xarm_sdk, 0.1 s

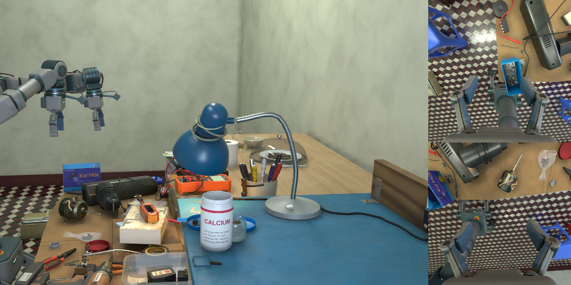R 421 -309 963, 0 0 -100, 0 -100 0, 96. L 523 55 915, 13 -2 -99, -7 -100 1, 80. Base. Camera 772 -2019 1323, 11 97 -22, 99 -11 2
right.set_servo_cartesian([420.8, -309.2, 963.3, -180.0, 0.1, 0.0])
right.set_gripper_position(850)
left.set_servo_cartesian([522.5, 55.1, 914.6, 179.6, -7.7, -4.2])
left.set_gripper_position(707)
base.move(0.0, 0.0, 0.0)

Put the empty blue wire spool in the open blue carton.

right.set_servo_cartesian([420.8, -309.2, 963.5, -180.0, 0.1, 0.0])
left.set_servo_cartesian([561.8, 48.6, 884.0, 179.0, -12.7, -6.6])
left.set_gripper_position(663)
